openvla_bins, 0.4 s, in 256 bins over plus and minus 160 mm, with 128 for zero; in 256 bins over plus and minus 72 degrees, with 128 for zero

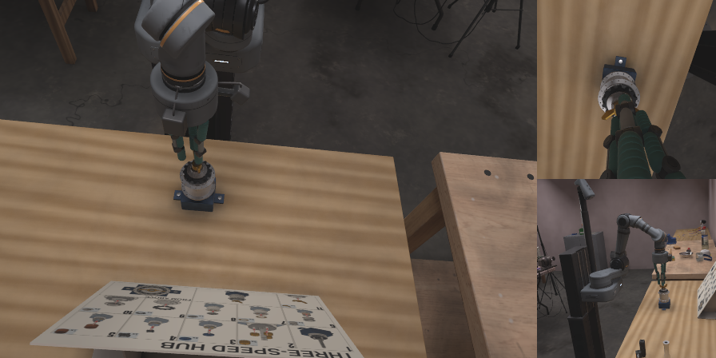R -149 -52 742, -12 51 85, -77 -59 24, 22. Base. Camera 795, 12 -51 -85

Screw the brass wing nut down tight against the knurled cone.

136 133 126 128 128 128 71 128 128 128
